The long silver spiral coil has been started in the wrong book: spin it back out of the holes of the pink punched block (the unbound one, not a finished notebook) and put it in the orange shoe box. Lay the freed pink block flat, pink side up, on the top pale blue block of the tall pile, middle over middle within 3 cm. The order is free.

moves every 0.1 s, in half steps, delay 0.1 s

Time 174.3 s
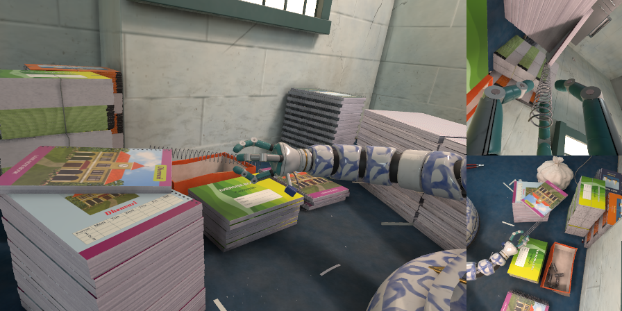C519 R509564427401500483500400501040t500472646i524514647m476514646e626552394

R501498497373500478500
R499498498373500478500e513492515
R500498500373500478500
R500498500373500478500
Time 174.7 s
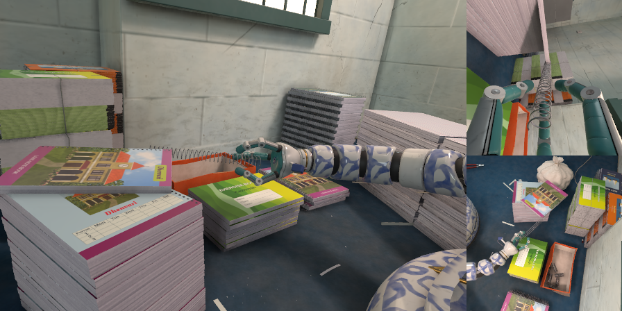C519 R509564427401500483488428568040t500472646i524514647m476514646e628551396

R500498500373500478500
R500498500373500478500e511488516
R499498498373500478500
R499498498371500480500
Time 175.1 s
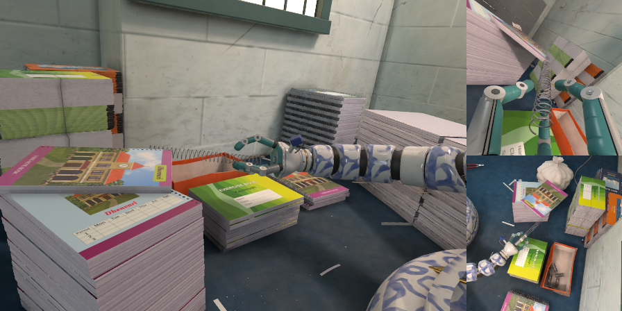C519 R509564427401500483483495598040t500472646i524514647m476514646e630550399

R501500497370500478500e511486519
R501500497368500477500
R501500497368500477500
R500500500368502477500
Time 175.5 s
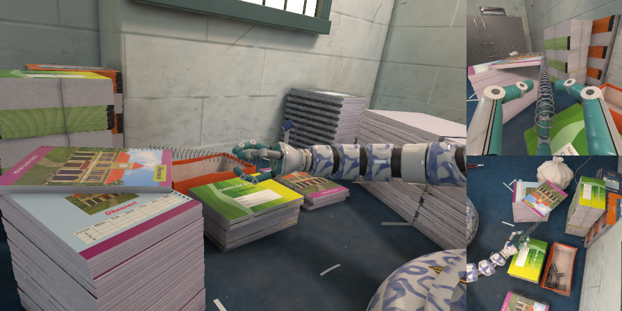C519 R509564426402500482487566574040t500472646i524514647m476514646e631547402

R500500500368502477500e511484519
R500500500368500477500
R499500498368498477500
R500496500368500477500
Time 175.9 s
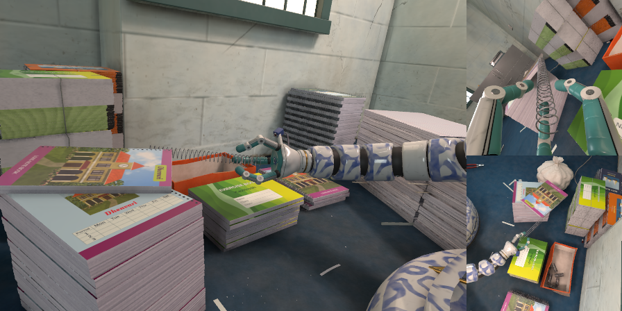C519 R510564427401500483499600505040t500472646i524514647m476514646e633545405

R499496498368500477500
R499496498370500478500
R499498498375500477500
R499498498378500478500
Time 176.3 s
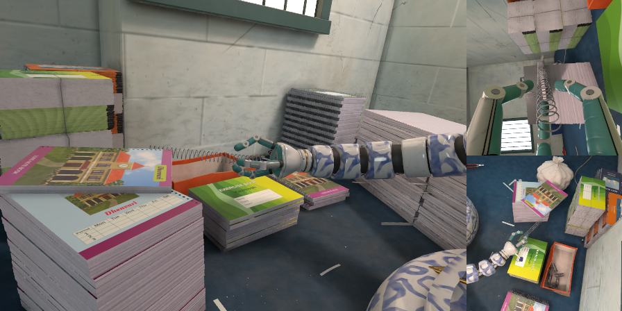C519 R509564427401500483511574434040t500472646i524514647m476514646e634542408

R500500500379500480500
R500500500379500480500
R500500500379500480500
R500498500381500480500
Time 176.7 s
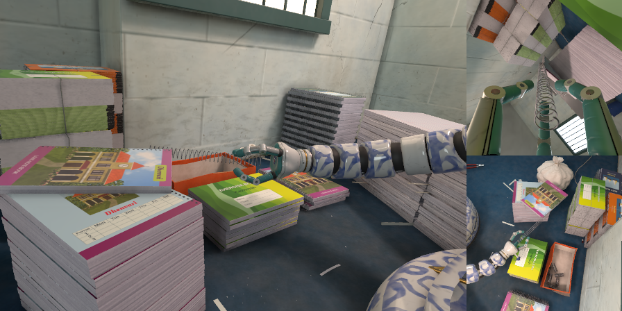C519 R509564426401500483517511402040t500472646i524514647m476514646e634540410

R500498500411500484500
R500500500450500491500
hold
hold
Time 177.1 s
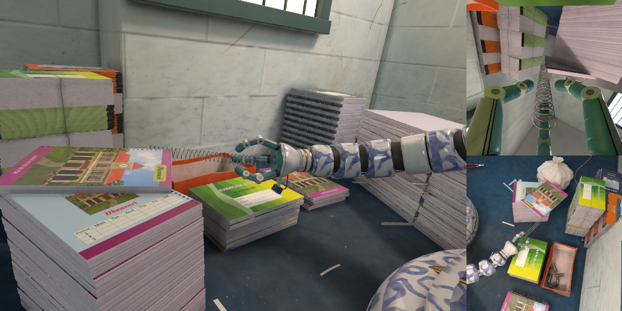C519 R509564426401500483516463408040t500472646i524514647m476514646e634540410

hold
Rt500503501i497498500m502499501
R500498500t500510501i496497500m508496501
R500496500t500505500i496497500m504498500e501504494
Rt500506500i495497500m505497500
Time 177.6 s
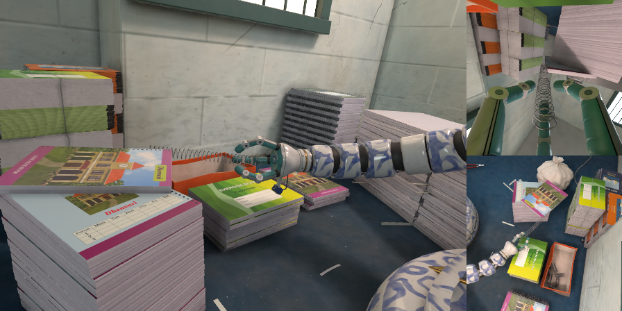C519 R509564427401500483516463409032t500477647i522513647m480512647e634540410

Ri495497500m503498500
Rt500503499i498499499m503498499
Rt500507497i493496496m508495496
R502496499t500511496i489493494m512493494
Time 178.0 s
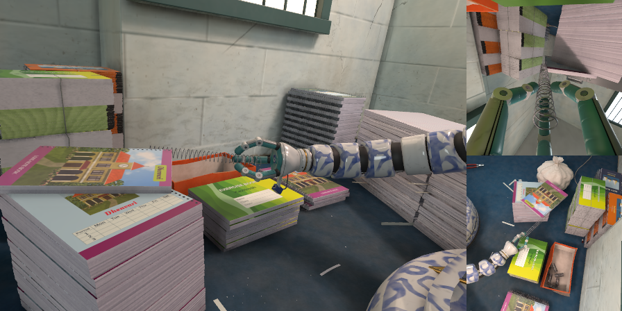C519 R509564427401500483516463408024t500481647i518510646m483510647e634540409

R502494499t500510496i488493494m512493494
R502490499t500511495i487493494m512493494
R499488498t500509496i489494495m509495496
R499484498t500508496i491495496m507496497
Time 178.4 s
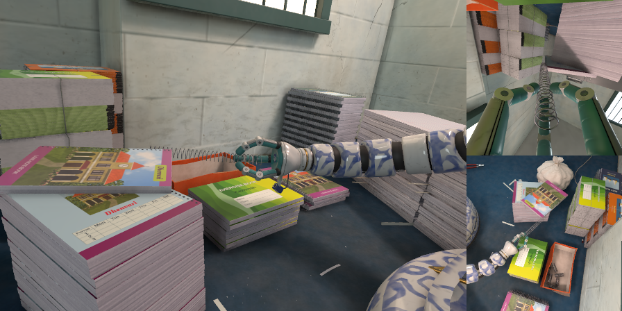C519 R510563427401500483516463409019t500483646i516510645m486508645e634540410

R499482498503500501500t500507497i493495497m506497498
R500486500533500506500i494495497m506497498
R500490500577500512500t500506498i494496498m505498498
R501496502611500520500t500505498i495496498
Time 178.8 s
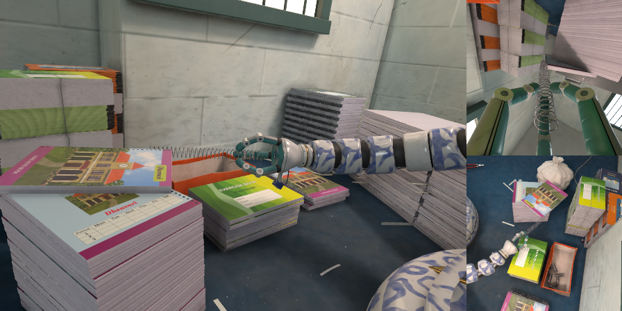C519 R509561426401500483516472406020t500483646i517509646m485508646e635539410

R503498501627500522500i495497498m504498498
R503500501632500523500t500504498i496497498m503499499
R503500501632502523500t500503499i497498499m501500500
R501498502632500523500t500502499e494516480
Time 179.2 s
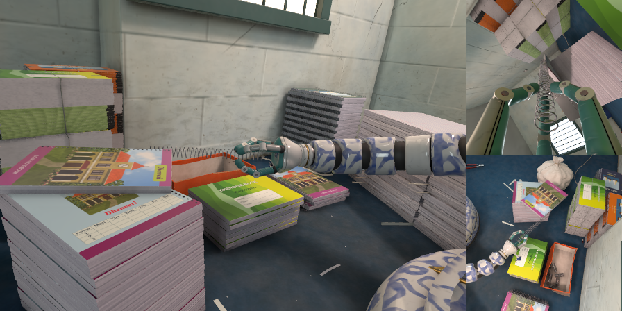C519 R510561426402500483516544412020t500483646i517510646m485509646e635542407

R500496500632500523500i498499499
R500496500632500523500m501499500
R502498499632500523500t500502499e492516481
R502498499632500523500
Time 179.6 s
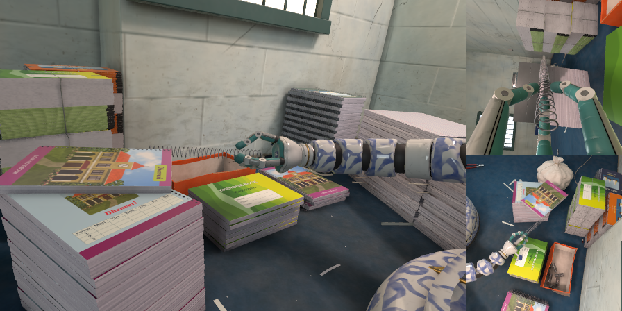C519 R510560427401500483506595468021t500482647i518510646m485509646e633545403

R503500501632500523500
R503500501630500522500i497498499
R503500501628500523500m502500499e490512485
R502500499627498522500
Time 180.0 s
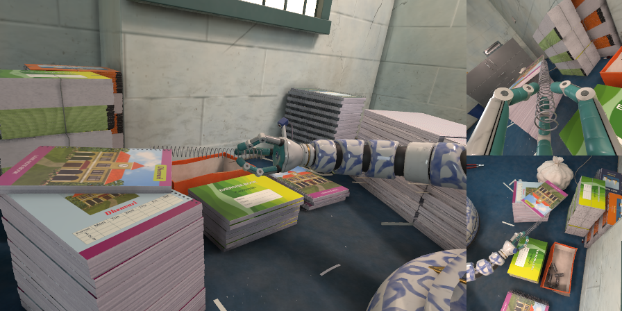C519 R510560427401500483493590543022t500482647i517510646m484509647e632548399

R502500499627498522500
R501500502626500520500
R500498500625500523500t500503499i496497499m503498499
R501498502627500522500i496497498
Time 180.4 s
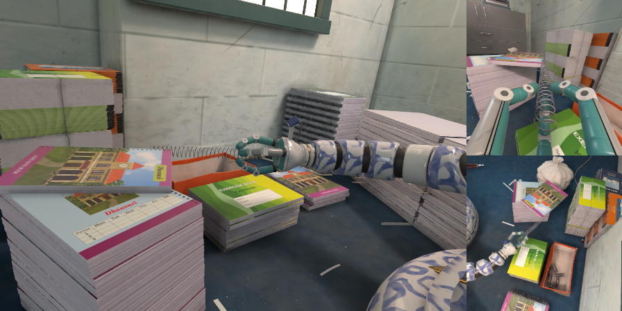C519 R511561427401500483484536592022t500482647i517510646m485510646e630549397

R500498500627500522500e491508487
R503498501626500520500i498499499m502499499
R502498499626500520500t500502499
R502496499627500522500i499499500
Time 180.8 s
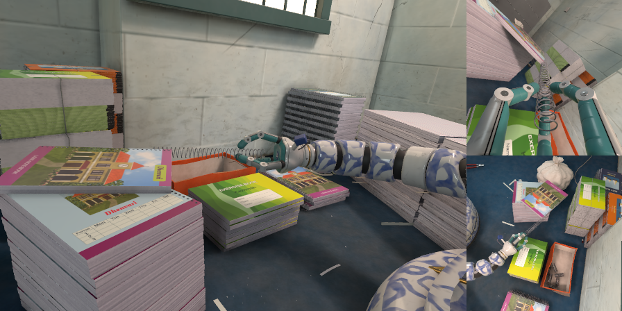C519 R511561427401500483484463591021t500482647i517510646m484510646e628551394

R500498500627498522500e490502490
R501498502624498521500i497498499
R500498500620500519500e497500499
R501498502616500519500i496498498
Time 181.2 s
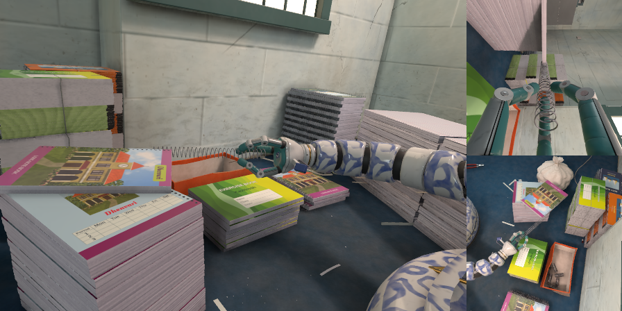C519 R511561427402500483493410542021t500482647i518510646m485510646e626552392

R502498499613500519500e504500502
R501498502610500518500
R502498499610500518500t500503499m503498499e504498502
R502498499610500518500t500504498i496498498
